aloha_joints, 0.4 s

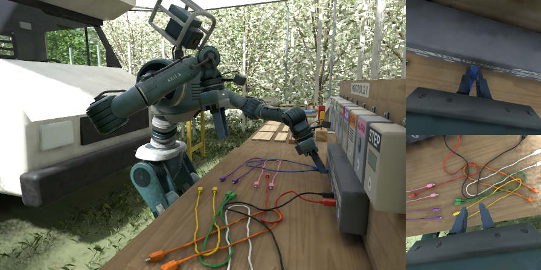R joints -6 74 29 132 85 -107 35, 328 -384 230, 21 0 -98, -1 -100 0, 28. L joints 65 -12 -70 49 31 -75 58, 608 -96 65, 49 -1 -87, -2 -100 0, 14. Torso joints 395. Base. Camera 530 -1119 368, -33 93 -18, 94 33 -2
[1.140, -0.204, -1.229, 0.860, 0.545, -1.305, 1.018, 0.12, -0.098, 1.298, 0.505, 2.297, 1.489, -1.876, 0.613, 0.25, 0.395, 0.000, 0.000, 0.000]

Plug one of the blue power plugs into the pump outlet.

[1.138, -0.204, -1.230, 0.863, 0.545, -1.307, 1.020, 0.27, -0.099, 1.297, 0.506, 2.298, 1.488, -1.876, 0.613, 0.25, 0.395, 0.000, 0.000, 0.000]
